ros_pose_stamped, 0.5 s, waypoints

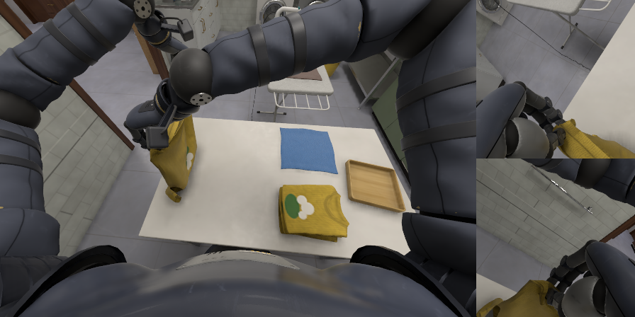R 351 198 325, 2 17 -99, 18 97 17, 0, tips 17 44 122, 21 59 126, 4 57 125, -13 52 122, -28 54 110. L 595 172 335, -10 18 -98, -89 42 17, 0, tips 17 -46 121, 23 -58 126, 4 -55 124, -13 -52 122, -28 -54 110. Base. Head 0 57. Camera 120 0 631, 54 0 -84, 0 -100 0
right_pose: {position: {x: 0.3514, y: 0.1978, z: 0.3245}, orientation: {x: 0.090, y: 0.992, z: 0.084, w: 0.002}}
right_gripper: {position: 0.0000}
right_thumb: {thumb_x: 0.0168, thumb_y: 0.0444, thumb_z: 0.1216}
right_index: {index_x: 0.0211, index_y: 0.0590, index_z: 0.1256}
right_middle: {middle_x: 0.0039, middle_y: 0.0567, middle_z: 0.1251}
right_ring: {ring_x: -0.0125, ring_y: 0.0518, ring_z: 0.1221}
right_little: {little_x: -0.0276, little_y: 0.0535, little_z: 0.1096}
left_pose: {position: {x: 0.5955, y: 0.1722, z: 0.3350}, orientation: {x: -0.528, y: 0.843, z: 0.103, w: 0.002}}
left_gripper: {position: 0.0000}
left_thumb: {thumb_x: 0.0170, thumb_y: -0.0462, thumb_z: 0.1209}
left_index: {index_x: 0.0228, index_y: -0.0576, index_z: 0.1255}
left_middle: {middle_x: 0.0044, middle_y: -0.0548, middle_z: 0.1238}
left_ring: {ring_x: -0.0127, ring_y: -0.0517, ring_z: 0.1218}
left_little: {little_x: -0.0276, little_y: -0.0536, little_z: 0.1096}
base: {forward: 0.0000, left: 0.0000, turn_left: 0.000}
head: {pan: 0.001, tilt: 0.999}

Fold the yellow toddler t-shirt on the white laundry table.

right_pose: {position: {x: 0.3583, y: 0.1446, z: 0.2766}, orientation: {x: 0.090, y: 0.993, z: 0.074, w: 0.001}}
right_thumb: {thumb_x: 0.0181, thumb_y: 0.0649, thumb_z: 0.1115}
right_index: {index_x: 0.0200, index_y: 0.0414, index_z: 0.1184}
right_middle: {middle_x: 0.0041, middle_y: 0.0490, middle_z: 0.1217}
right_ring: {ring_x: -0.0125, ring_y: 0.0524, ring_z: 0.1220}
right_little: {little_x: -0.0275, little_y: 0.0535, little_z: 0.1096}
left_pose: {position: {x: 0.6037, y: 0.1170, z: 0.2858}, orientation: {x: -0.522, y: 0.848, z: 0.090, w: 0.002}}
left_thumb: {thumb_x: 0.0188, thumb_y: -0.0642, thumb_z: 0.1118}
left_index: {index_x: 0.0203, index_y: -0.0409, index_z: 0.1186}
left_middle: {middle_x: 0.0049, middle_y: -0.0503, middle_z: 0.1219}
left_ring: {ring_x: -0.0127, ring_y: -0.0523, ring_z: 0.1217}
left_little: {little_x: -0.0275, little_y: -0.0536, little_z: 0.1096}
head: {pan: -0.002, tilt: 0.999}
